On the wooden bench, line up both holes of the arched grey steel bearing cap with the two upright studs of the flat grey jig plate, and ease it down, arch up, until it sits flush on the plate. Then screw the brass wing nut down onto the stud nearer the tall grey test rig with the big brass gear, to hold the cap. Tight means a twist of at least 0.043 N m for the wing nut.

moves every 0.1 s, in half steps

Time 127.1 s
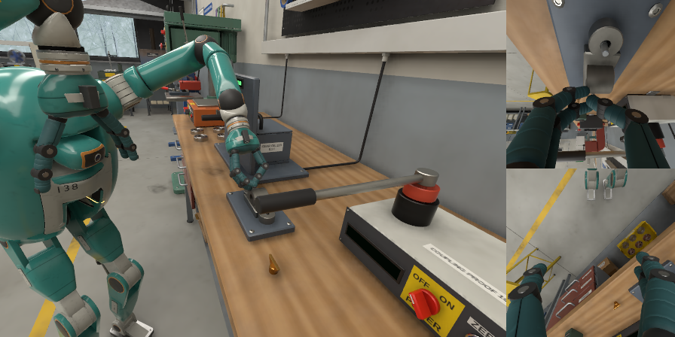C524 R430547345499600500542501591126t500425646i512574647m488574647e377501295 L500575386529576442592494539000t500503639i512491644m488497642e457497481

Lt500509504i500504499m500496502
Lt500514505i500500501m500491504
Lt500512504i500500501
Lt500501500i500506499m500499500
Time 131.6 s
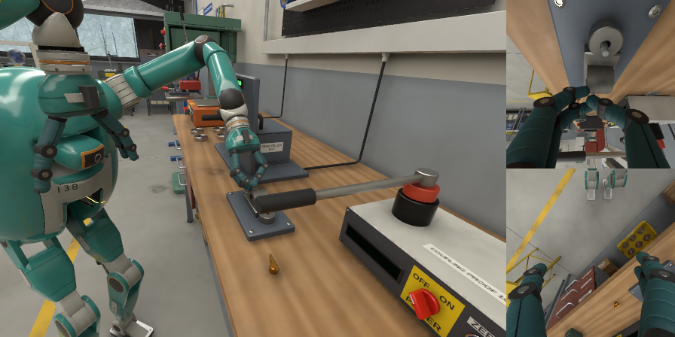C524 R430547345499600500542500591126t500425646i512574647m488574647e377501295 L500575386529577443592495539000t500503638i512491645m488498642e457497481

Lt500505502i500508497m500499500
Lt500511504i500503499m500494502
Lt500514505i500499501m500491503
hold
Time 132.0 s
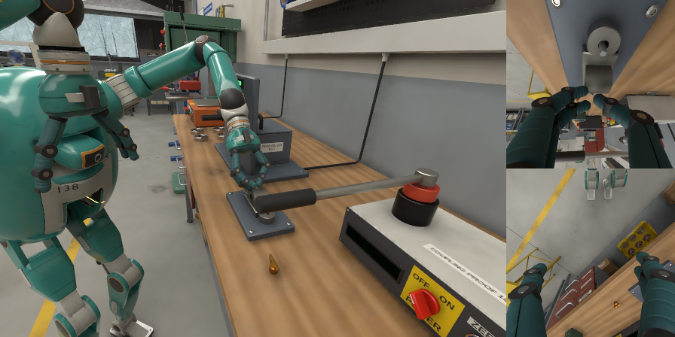C524 R430547345499600500542501591126t500425646i512574647m488574647e377501295 L501574386529577443592494539008t500515643i512488645m488492645e457497481

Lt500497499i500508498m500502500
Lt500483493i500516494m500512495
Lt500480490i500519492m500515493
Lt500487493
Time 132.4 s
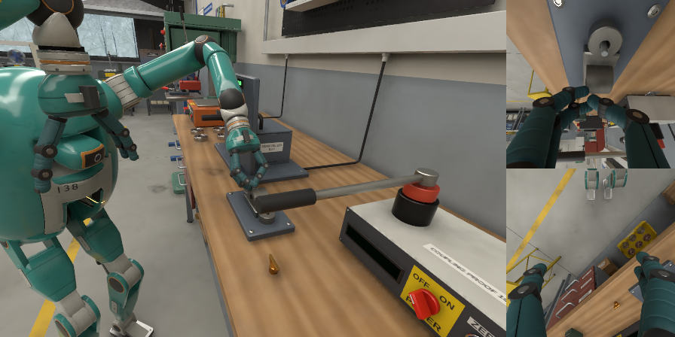C524 R430547345499600500542500591126t500425646i512574647m488574647e377501295 L500575386529577443592495539000t500503638i512490645m488498642e457497481

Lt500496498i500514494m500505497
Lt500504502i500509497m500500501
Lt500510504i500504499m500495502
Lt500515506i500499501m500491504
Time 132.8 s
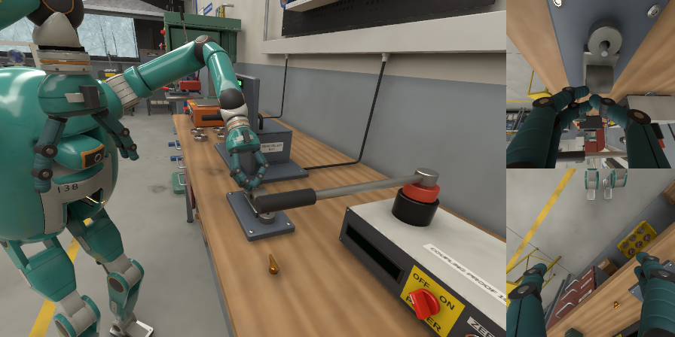C524 R430547345499600500542501591126t500425646i512574647m488574647e377501295 L500574386529577443592494539000t500509641i512489645m488495643e457497481

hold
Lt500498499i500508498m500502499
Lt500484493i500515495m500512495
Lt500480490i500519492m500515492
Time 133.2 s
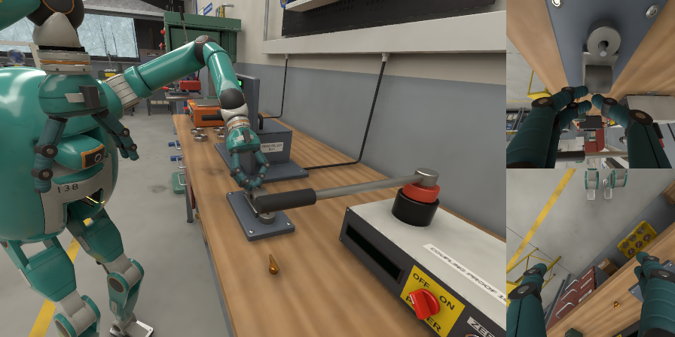C524 R430547345499600500542501591126t500425646i512574647m488574647e377501295 L500575386529577443592494539000t500504639i512490645m488498642e457497481

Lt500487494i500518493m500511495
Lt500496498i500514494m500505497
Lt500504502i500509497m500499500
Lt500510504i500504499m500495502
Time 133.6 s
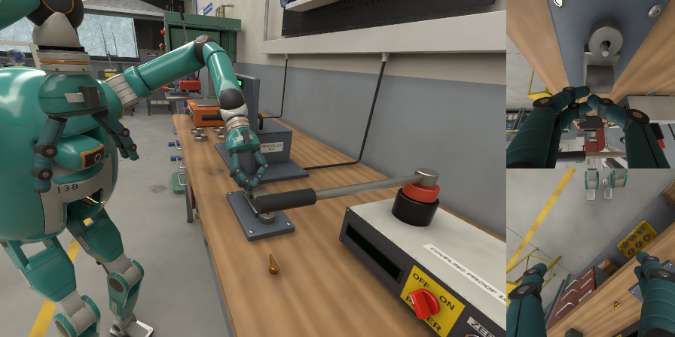C524 R430547345499600500542501591126t500425646i512574647m488574647e377501295 L500575386529577443592495539000t500505639i512490645m488497642e457497481

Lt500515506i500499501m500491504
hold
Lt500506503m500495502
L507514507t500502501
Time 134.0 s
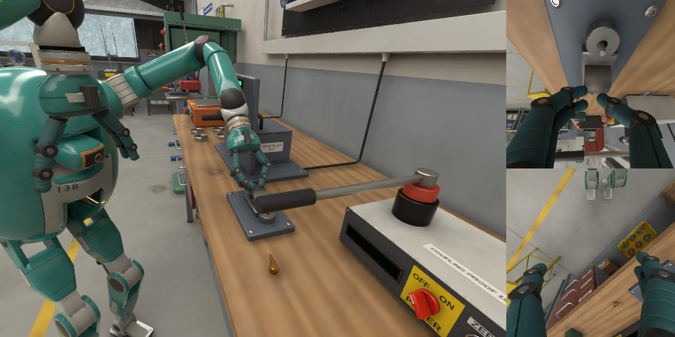C524 R430547345499600500542501591126t500425646i512574647m488574647e377501295 L501574386529577443592494539013t500518645i512487645m488489646e457497481

L505504505t500504500i500496501m500494500
L505496495504500501500t500508500i500489501m500487500
L509498464507500503500t500510501i500486501m500484501
L510506436511500506500
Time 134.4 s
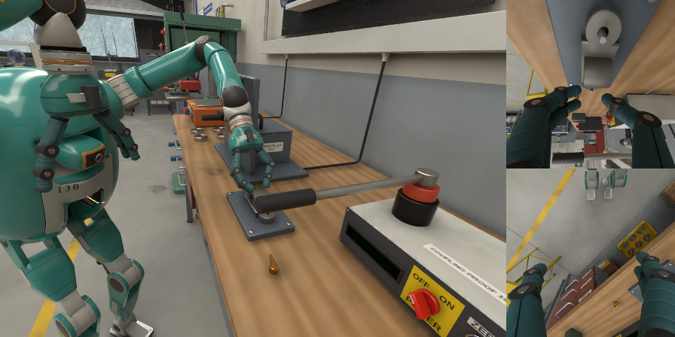C524 R430547345499600500542501591126t500425646i512574647m488574647e377501295 L503574382528579446592494539033t500526645i512476647m488476646e458497478

L513518423513502508500
L514524421513502508500t500502500
L516528421511500508500
L516526421511500508500
